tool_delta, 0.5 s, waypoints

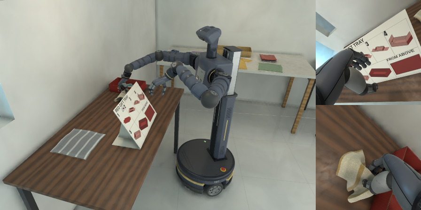R -293 849 1698, 27 96 -7, -92 28 28, 10, tips 16 37 123, 21 62 125, 4 62 126, -13 57 122, -28 58 109. L -12 648 1279, -10 99 0, 99 10 -1, 52, tips 15 -13 124, 21 -80 125, 4 -80 126, -13 -81 122, -27 -83 110. Base. Camera 1703, -1 50 87, 100 1 0

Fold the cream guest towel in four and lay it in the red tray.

R501478521498500500490t500507498i500493498m500496499r500499500l500500500 L500500500500500500501t500500500i500500500m500500500r500500500l500500500 B500500500
